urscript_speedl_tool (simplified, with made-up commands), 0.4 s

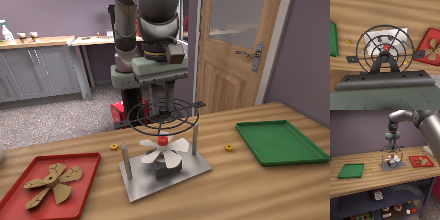R -12 209 372, 0 100 1, -92 1 -40, 24. Base. Camera 1258, -2 50 86, 100 3 0

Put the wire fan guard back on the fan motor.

speedl(in_tool([0.006, 0.010, -0.002, -0.01, 0.01, -0.01]), a=5)
rq_move(255)
set_base([0.000, 0.000, 0.000])
